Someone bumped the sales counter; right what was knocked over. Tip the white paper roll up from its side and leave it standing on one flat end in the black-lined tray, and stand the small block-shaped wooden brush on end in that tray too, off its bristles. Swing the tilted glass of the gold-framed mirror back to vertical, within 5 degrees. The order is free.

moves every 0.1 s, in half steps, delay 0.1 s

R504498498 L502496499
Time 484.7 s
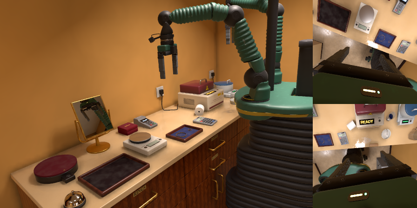C517 R626529670500600500557500582109e672486612 L509555541500600500557500582110e587491536

B500505494
B500518480
L500500496 B501533465
B501541456
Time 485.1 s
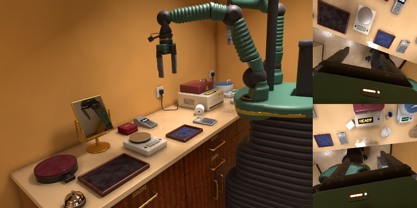C517 R629530669500600499561501580109e671486608 L507554545500600499561501579110e584491535

B501539458
B501528470
L504496502 B500512487
hold
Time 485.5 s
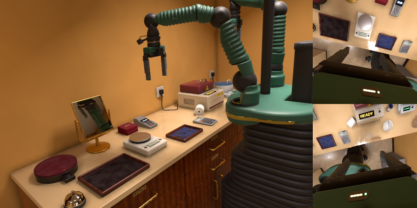C517 R627528654501600501568499573109e666486593 L492556544501600501569499573110e571491531

hold
hold
hold
hold
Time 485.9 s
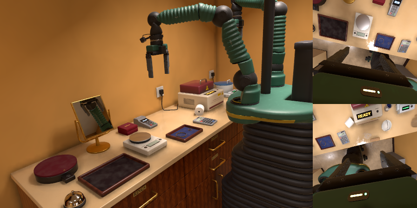C517 R632530660500600500569501573109e666486594 L497554550500600499569501572110e572490531

hold
R491494489
hold
hold
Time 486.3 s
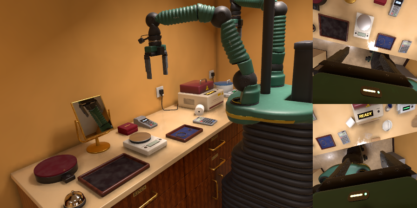C517 R629529657500600500569500573109e666486593 L494555547500600500569500573110e571491531

L510498508500502500490 B500500500
L523510530503506501500
L535524554504512502500
L544534574507516503500
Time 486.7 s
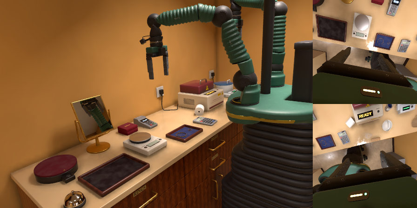C517 R630529657500600500569500573109e666486593 L497557551500600501571499571100e572490531

L552538586508520502500
L555538591508520502500
L556540592508520502500
L555540591508520502500
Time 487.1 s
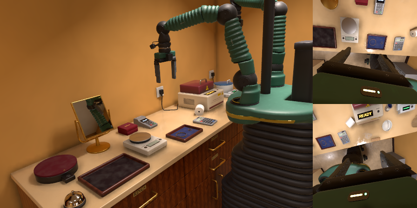C517 R630529657500600500569500573109e666486593 L507566569499600506580497560100e578489532

L554540589508520502500
L554538589508520502500
L554540589508520502500
L554540589508520502500
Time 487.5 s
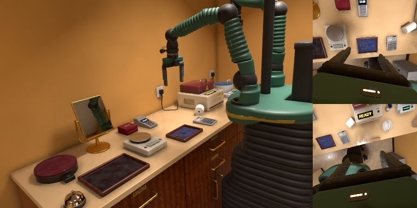C517 R630529657500600500569500573109e666486593 L518575589499599511588496547100e580489534

L554540589508520502500
L554540589511522503500
L554540589511522503500
L554540589508520502500
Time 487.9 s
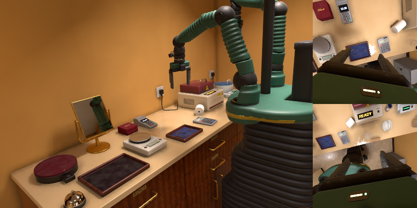C517 R630529658500600500569500573109e666486593 L529585608499599517594495533100e578490540

L552542590508520502500
L552542590511520503500
L553542587511520503500
L553542587508520502500
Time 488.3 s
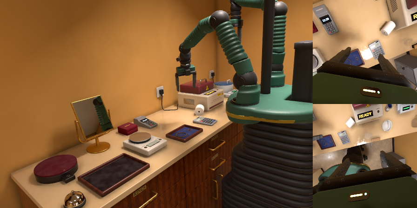C517 R630529658500600500569500573109e666486593 L540594628501597522598495518100e574494549

L551544588508520502500
L551546588511520503500
L550546587511520503500
L549548585509520504500
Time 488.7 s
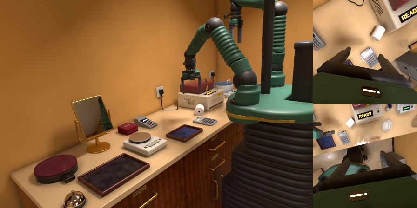C517 R630529658500600500569500573109e666486593 L551604646503596527600496503100e571500561

L549550585509520504500
L550554582511520503500
L546556580511522503500
L542562573508520502500
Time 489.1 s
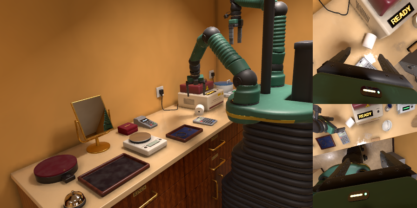C517 R630529658500600500569500573109e666486593 L562616665506595532599498488100e570511574

L534564561508518502500
L522562540508514502500
L511554522508512502500
L501530506
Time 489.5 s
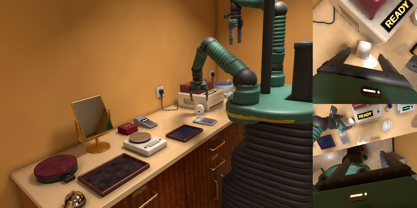C517 R630529658500600500569500573109e666486593 L569630676509593535597499475100e570524585

hold
hold
L498496497
hold
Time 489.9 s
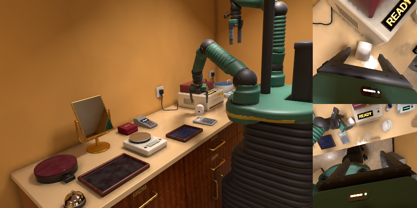C517 R630529658500600500569500573109e666486593 L569633677510593536596500474100e569527586

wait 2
L500494496
hold
L500496496
hold
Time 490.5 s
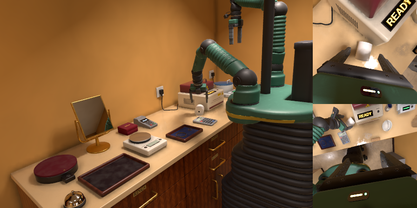C517 R630529658500600500569500573109e666486593 L569632677510593536597500474100e569527586

hold
hold
L500528500
L499560503
L499576505500502500500
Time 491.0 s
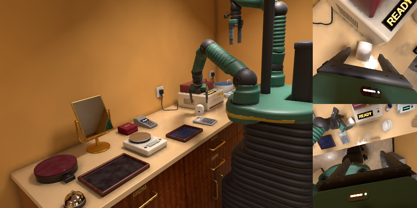C517 R630529658500600500569500573109e666486593 L569635677510593536597500474100e568528587

L498574508
L501562506
L502544503
L502522499
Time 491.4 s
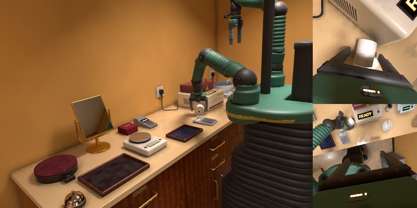C517 R630529658500600500569500573109e666486593 L569651679510593536596500473100e567540592

hold
hold
L501496497500500500460
L499496498500500500460
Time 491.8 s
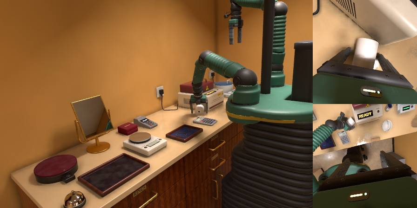C517 R630529658500600500569500573109e666486593 L569654679510593536596500473100e567542592

L501496497500500500460
L501496497500500500460
L501496497500500500460
L501498497500500500490
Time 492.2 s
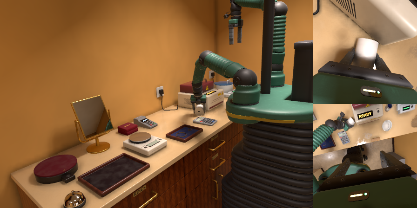C517 R630529658500600500569500573109e666486593 L569654679510593536596500473064e567543593

L501498497500500500490
L501498497500500500490
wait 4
L491466485497500502500
L480434470493500504500
L462426446487502506500
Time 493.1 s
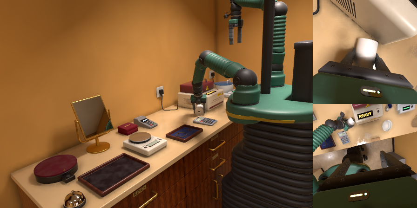C517 R630529658500600500569500573109e666486593 L568652678510593535596500473063e568541592

L450438421481502507500
L436452406479502508500
L431462401477502509500
L430472400477502509500
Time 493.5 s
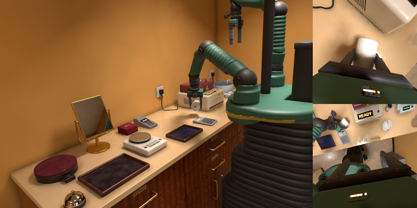C517 R630529658500600500569500573109e666486593 L559640664505597524596502472063e566527585

L430476400477502509500
L431480397477504509500
L429482398477504509500
L431484397477502509500
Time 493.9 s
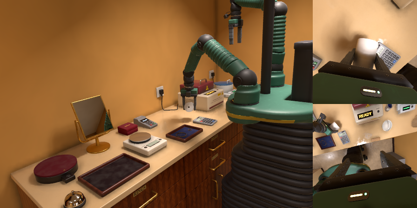C517 R630529658500600500569500573109e666486593 L544635643499600509595503469063e563519578

L431486397477502509500
L429486398479502508500
L428488396479502508500
L428488396477502509500
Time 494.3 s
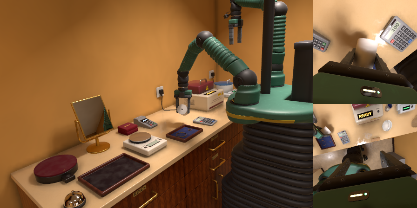C517 R630529658500600500569500573109e666486593 L530633622493600494594504467063e560515572

L429490398477502509500
L432490399478502511500
L432490399478502511500
L432490399477504509500
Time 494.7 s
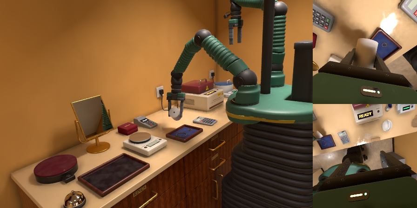C517 R630529658500600500569500573109e666486593 L515632601487597479594505465063e558513568

L432492399479504508500
L430492400480502510500
L430492400478502511500
L432492399477502509500
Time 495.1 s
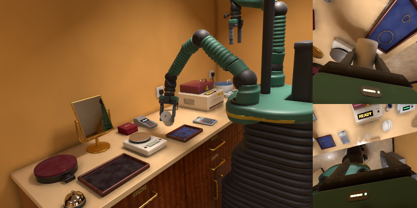C517 R630529658500600500569500573109e666486593 L498630577480591463592505462063e554514565

L433492400480502510500
L431494401480502510500
L431494401478504511500
L431494401478504511500
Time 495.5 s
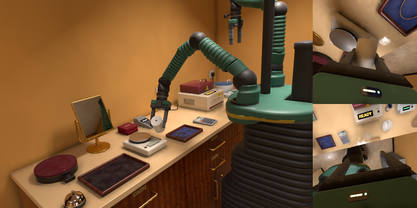C517 R630529658500600500569500573109e666486593 L486630559475584452592504460063e550516564

L432494403480504510500
L434496402480502510500
L432496403478502511500
L432498403478504511500
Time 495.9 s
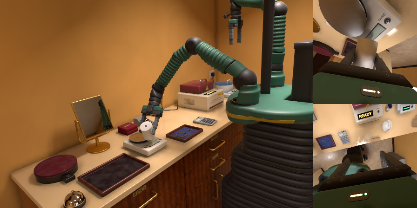C517 R630529657500600500569500573109e666486593 L471629538469574440591504458063e544522563

L432498403480504510500
L432498403480504510500
L432500403478504511500
L433502405478504511500
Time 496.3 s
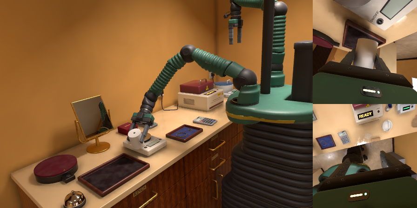C517 R630529657500600500569500573109e666486593 L457630517464562430590502456063e537532562

L433504405478504511500
L434510407480504510500
L436516410480504510500
L442524420483504510500
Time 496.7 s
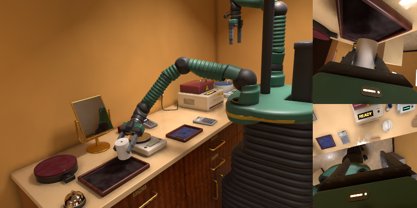C517 R629529657500600500569500573109e666486593 L442632497460548422589501454063e528547557

L453532437486504508500
L472536461491504505500
L489534481
L498520497
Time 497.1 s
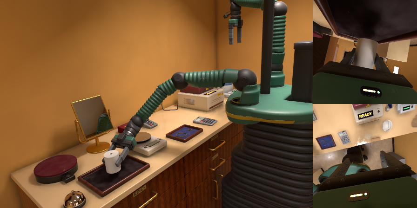C517 R629529657500600500569500573109e666486593 L432639483457538418588500453063e523564549

L503504501
hold
hold
hold
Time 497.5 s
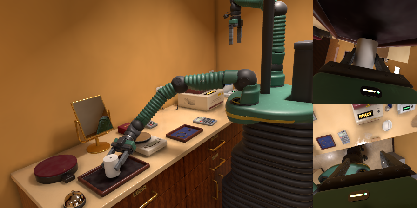C517 R629529657500600500569500573109e666486593 L432642482456538419588500452063e523567548

hold
hold
L505494501
hold
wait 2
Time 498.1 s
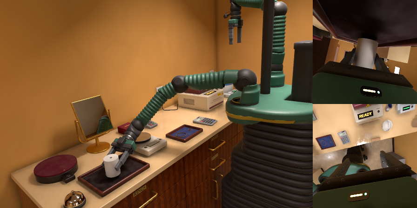C517 R629529657500600500569500573109e666486593 L432642482456538419588500452063e523567548

hold
L504498500498500501500
L504502500
L503506501
L503508501
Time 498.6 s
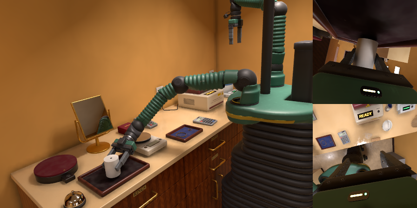C517 R629529657500600500569500573109e666486593 L432643482456537418588500452063e523568548

L503506501
L503504501
L503504501
L504504500
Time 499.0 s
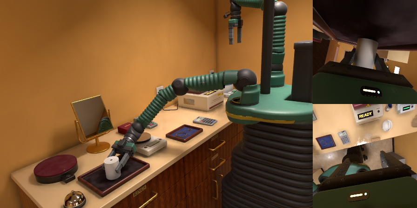C517 R629529657500600500569500573109e666486593 L432645482456537418588500452063e523570548

L504502500
L503496501
hold
hold
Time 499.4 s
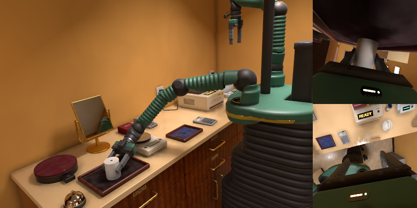C517 R630529657500600500569500573109e666486593 L432645482456537418588500452063e523571547

hold
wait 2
L503496501500500500520
hold
hold
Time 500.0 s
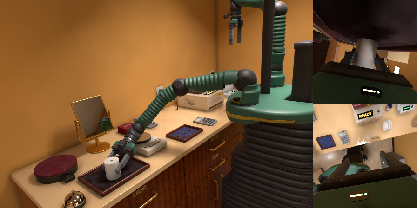C517 R629529657500600500569500573109e666486593 L432646483456537418588500452071e523571547

L504494500
L507492503498500501520
L514482520
L523470538
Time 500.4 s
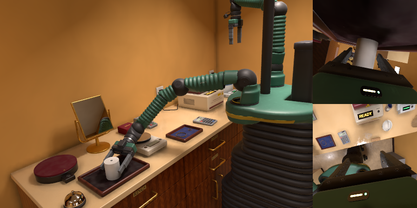C517 R629529657500600500569500573109e666486593 L432645483456537418588500452097e523571548

L529442548
L532420549500500500507
L528410542
L522416529
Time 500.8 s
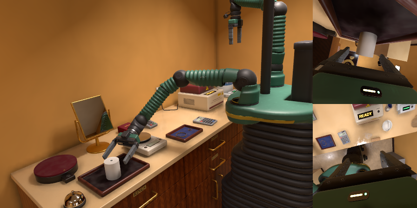C517 R629529657500600500569500573109e666486593 L437635492455536419587500452110e527559557

L513446513
L504478502
L501494497500498500500
hold
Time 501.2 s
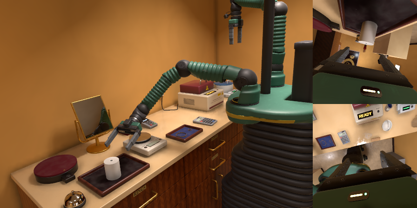C517 R630529657500600500569500573109e666486593 L439624496455537418588500452110e530549561

hold
Le495498491
Le490488476
Le485482464
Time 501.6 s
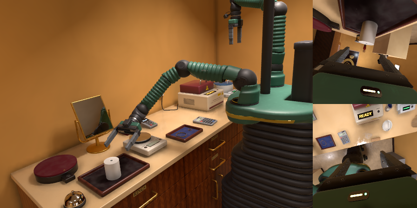C517 R629529657500600500569500573109e666486593 L439624496456537418588500452110e529549560

Le485482460
Le486484457
L513496506500496500462e492486467
L540488527501486502500e501486495
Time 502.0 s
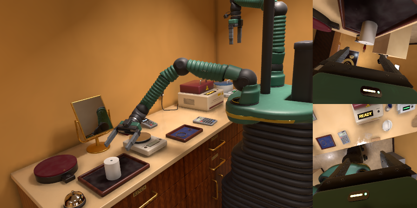C517 R629529657500600500569500573109e666486593 L439624496456537418588500452110e527545552

L567486549502476503500
L585488563502470503500
L596492570502466503500
L600494573502464503500
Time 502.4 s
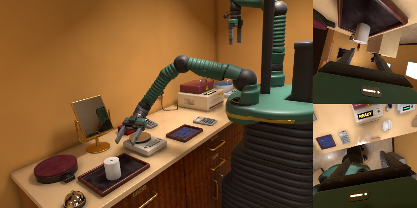C517 R629529657500600500569500573109e666486593 L451623504467537413594502465072e528542554

L600494573501462502500
L600496573501462502500
L600498573503462501500
L600498573504464502500
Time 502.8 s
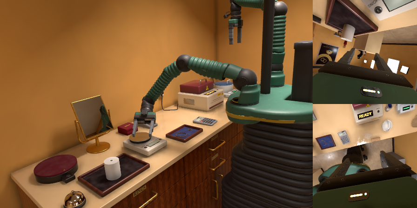C517 R629529657500600500569500573109e666486593 L473622522492538408600505493072e533543563

L598498574502464503500e510514520
L599498576501462502500
L599498576501462502500
L599498576502462503500
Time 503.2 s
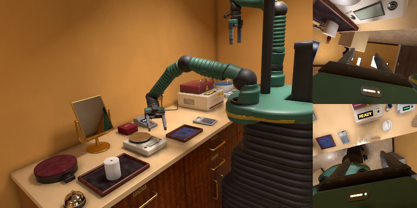C517 R630529657500600500569500573109e666486593 L491622536511540409599507515072e535544566

L599498576504462502500
L599498576503462501500
L599500578503464501500
L599500578501464502500
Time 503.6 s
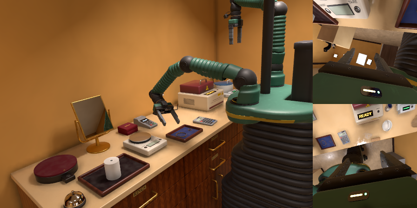C517 R630529657500600500569500573109e666486593 L511622552533542416591509540072e537546571

L599500578502462503500
L599500578504462502500
L597500579504462502500
L596500578504462502500
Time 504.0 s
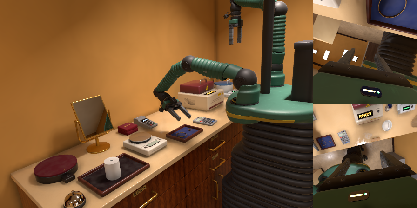C517 R630529658500600500569500573109e666486593 L531622569552544427578510562072e541545574

L597500579504462502500
L595500580504464502500
L594502581504462502500
L595502583504462502500
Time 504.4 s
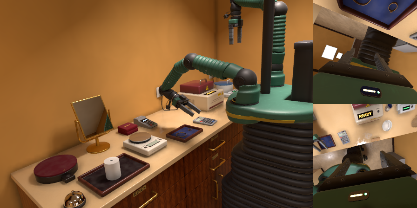C517 R630529658500600500569500573109e666486593 L553622588569547445558510581072e545541577

L594500581504462502500
L594502581504462502500
L592502582504462502500
L592502582503462505500
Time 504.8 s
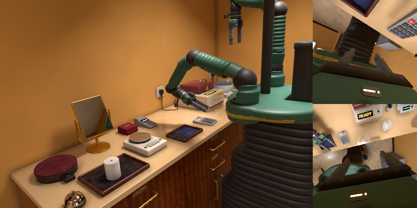C517 R630529658500600500569500573109e666486593 L570623603579549463538510592072e548538579

L592502582503462505500
L590502583505462504500
L588504584504462502500
L587504583504462502500
